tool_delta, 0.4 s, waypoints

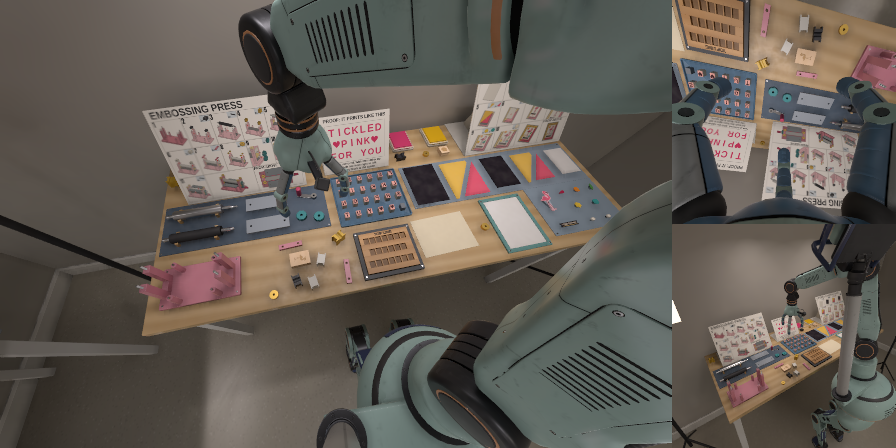R -55 385 293, 0 100 0, -99 0 12, 124, tips 0 -70 147, 61 35 147, -61 35 147. Base. Camera 694, 0 88 48, 100 0 0

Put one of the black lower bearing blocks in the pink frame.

R424449522498499594472t500510500i483491500m517491500
